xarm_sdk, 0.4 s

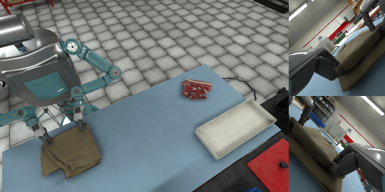R 448 -97 60, 45 8 -89, 88 16 45, 5, tips 17 29 125, 22 49 125, 6 49 127. L 449 96 60, 44 -10 -89, -87 19 -45, 5, tips 17 -29 125, 22 -50 126, 7 -49 126. Base. Camera 1011 258 956, -53 26 -81, 47 88 -2
right.set_servo_cartesian([448.3, -97.4, 59.7, 153.0, 0.2, 100.1])
right.set_gripper_position(41)
right.move_thumb(17.0, 29.1, 124.9)
right.move_index(21.8, 48.8, 125.2)
right.move_middle(5.8, 48.7, 126.8)
left.set_servo_cartesian([449.4, 95.6, 60.1, -153.1, -0.1, -102.4])
left.set_gripper_position(44)
left.move_thumb(17.2, -29.1, 124.7)
left.move_index(21.8, -49.7, 125.5)
left.move_middle(7.1, -48.5, 126.2)
base.move(0.0, 0.0, 0.0)

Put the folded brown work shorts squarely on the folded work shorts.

right.set_servo_cartesian([441.9, -100.3, 56.8, 153.6, 0.1, 99.9])
right.set_gripper_position(0)
right.move_thumb(18.8, 62.5, 111.8)
right.move_index(18.2, 28.7, 115.5)
right.move_middle(4.9, 36.4, 119.9)
left.set_servo_cartesian([444.4, 92.5, 56.7, -154.2, 0.1, -102.4])
left.set_gripper_position(0)
left.move_thumb(18.9, -62.1, 111.7)
left.move_index(19.1, -28.9, 115.5)
left.move_middle(5.3, -37.5, 119.3)
base.move(0.0, 0.2, 0.0)
